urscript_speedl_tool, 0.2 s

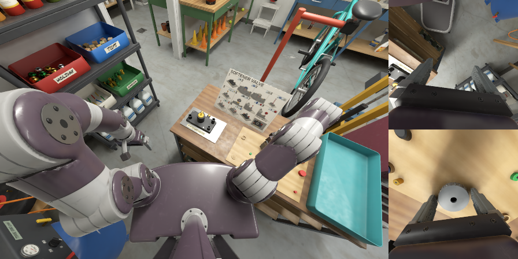R 498 831 329, 0 100 0, -97 0 -23, 82. L -257 575 221, 0 100 0, -100 0 -3, 94. Base. Camera 856, 0 88 48, 100 0 0

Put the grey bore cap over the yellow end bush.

speedl(in_tool([-0.003, 0.000, -0.003, 0.00, 0.00, 0.00]), a=5) # right
rq_move(98) # right
speedl(in_tool([0.000, 0.000, 0.000, 0.00, 0.00, 0.00]), a=5) # left
rq_move(0) # left
set_base([0.000, 0.000, 0.00])
